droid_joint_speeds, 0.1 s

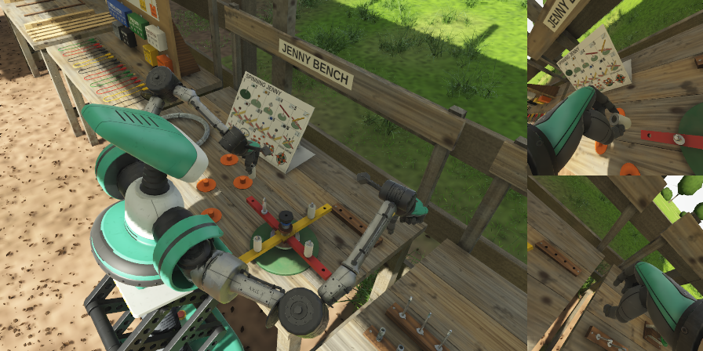R joints 113 75 -74 86 87 -80 5, 561 -442 282, 0 -1 -100, 99 10 0, 27, tips 15 18 125, 15 75 125, 6 44 74, -10 40 66, -22 39 60. L joints 139 29 -104 122 87 -96 117, 434 57 210, 1 2 -100, -87 -50 -2, 11, tips 15 -27 124, 16 -61 125, 6 -45 63, -10 -43 56, -22 -42 51. Torso joints 185. Base. Camera -146 -761 1081, 45 59 -67, 79 -61 0

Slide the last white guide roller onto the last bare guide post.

[0.00, -0.01, 0.00, 0.00, 0.00, 0.00, 0.01, 0.72, 0.000, 0.000, 0.000, 0.000, 0.000, 0.000, 0.000, 0.000, 0.000, 0.000, 0.000, 0.000, 0.000, 0.000, 0.000, -0.07, -0.74, 0.24, -0.46, 0.18, -0.16, 0.30, 1.00, 0.000, 0.000, 0.000, 0.000, 0.000, 0.000, 0.000, 0.000, 0.000, 0.000, 0.000, 0.000, 0.000, 0.000, 0.000, 0.002, 0.000, 0.000, 0.00]
